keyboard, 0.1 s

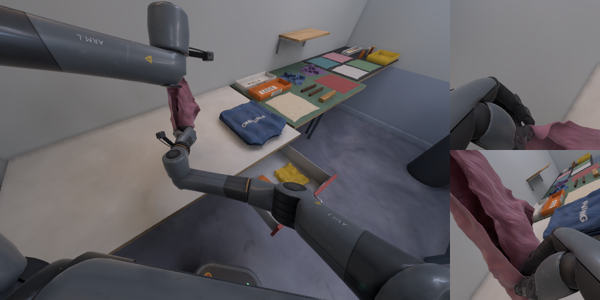R -200 433 496, -63 32 70, 74 0 67, 0, tips 16 40 124, 24 50 125, 6 50 126, -13 48 121. L -176 205 519, -34 89 31, 21 39 -90, 0, tips 18 -47 120, 25 -60 125, 6 -56 123, -13 -53 121. Base. Head 9 49. Camera 1437, 0 75 66, 100 0 0

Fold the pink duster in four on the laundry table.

R> d1 r1 s3 q1 l1 L> a2 w1
